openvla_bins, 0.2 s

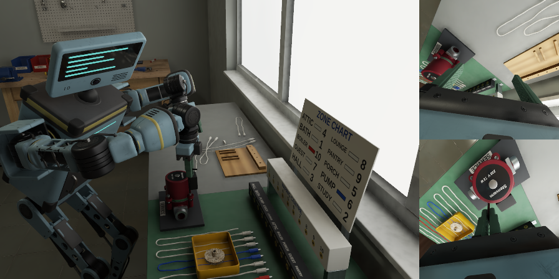R -68 113 1164, 4 92 40, 23 -39 89, 4. L -84 -23 1404, 28 95 14, 71 -30 63, 110. Base. Camera 737, -4 -92 -40

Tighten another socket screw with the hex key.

129 129 129 127 86 112 1 128 128 128 128 128 128 255 128 128 128
